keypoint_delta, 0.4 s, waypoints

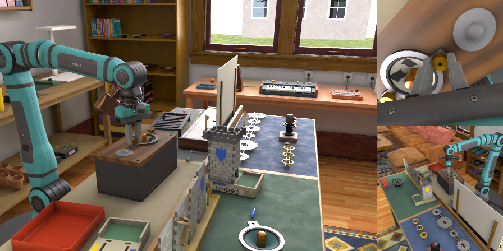R -187 438 1145, 0 100 0, -75 0 -66, 23. Base. Camera 604, 0 32 95, 100 0 0

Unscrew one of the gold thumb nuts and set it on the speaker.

R500501500511499510489499490 B500500500
